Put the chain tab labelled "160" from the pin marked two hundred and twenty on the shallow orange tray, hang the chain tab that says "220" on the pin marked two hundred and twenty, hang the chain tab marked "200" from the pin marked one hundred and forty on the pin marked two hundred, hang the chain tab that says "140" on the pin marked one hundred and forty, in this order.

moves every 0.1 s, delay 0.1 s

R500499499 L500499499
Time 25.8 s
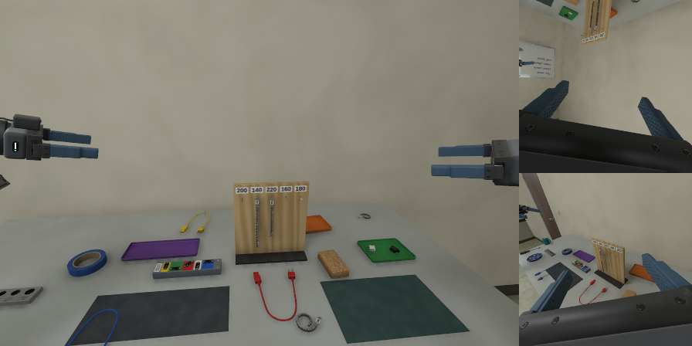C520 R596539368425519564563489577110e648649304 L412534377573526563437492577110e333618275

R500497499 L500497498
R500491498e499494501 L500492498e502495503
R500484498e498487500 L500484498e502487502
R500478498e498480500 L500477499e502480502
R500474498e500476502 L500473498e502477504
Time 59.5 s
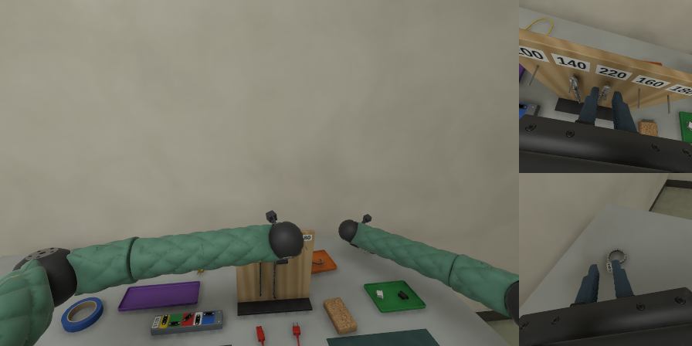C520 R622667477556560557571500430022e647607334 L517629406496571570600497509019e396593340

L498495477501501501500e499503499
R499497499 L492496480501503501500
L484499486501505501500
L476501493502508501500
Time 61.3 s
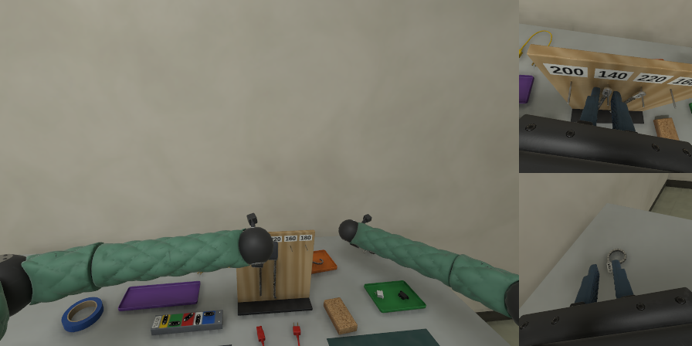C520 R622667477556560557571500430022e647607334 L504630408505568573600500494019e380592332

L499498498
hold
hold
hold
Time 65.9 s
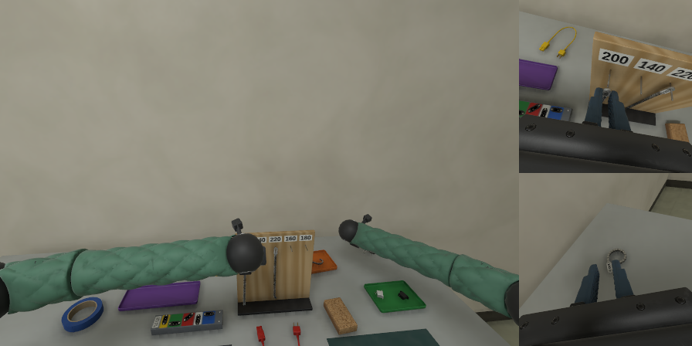C520 R622667477556560557571500430022e647607334 L493630401494568573600500508011e374593328

L498498509
L498498509500500500500
L499498508
L499499505
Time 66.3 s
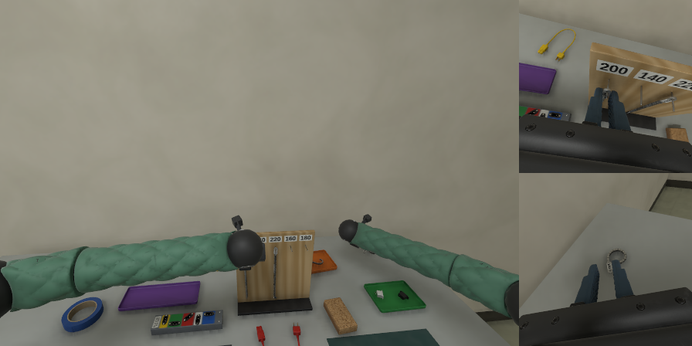C520 R622667477556560557571500430022e647607334 L492630405494568573600500508011e374592329

hold
hold
hold
hold
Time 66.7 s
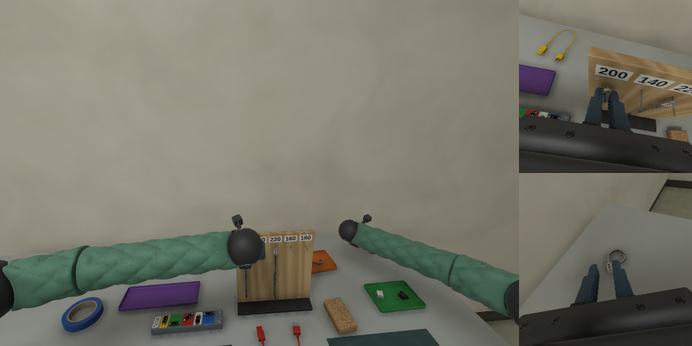C520 R622667477556560557571500430022e647607334 L492630406494568573600500508011e375592329

hold
hold
hold
hold
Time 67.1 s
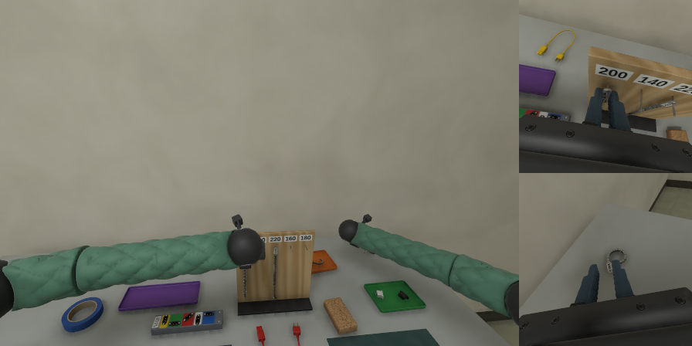C520 R622667477556560557571500430022e647607334 L492630406494568573600500508011e375592329

hold
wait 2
L499498499500500500511
hold
hold
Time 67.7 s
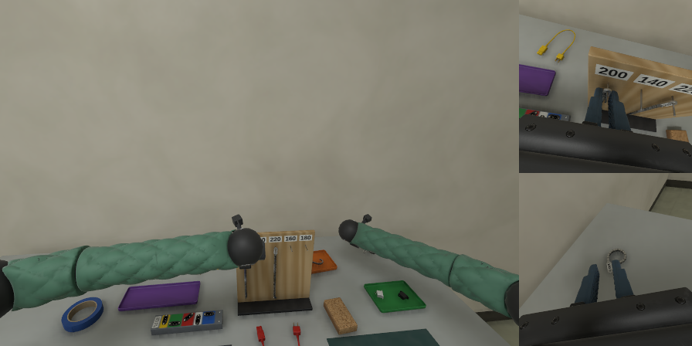C520 R622667477556560557571500430022e647607334 L492630406494568573600500508011e375592329

hold
hold
hold
hold
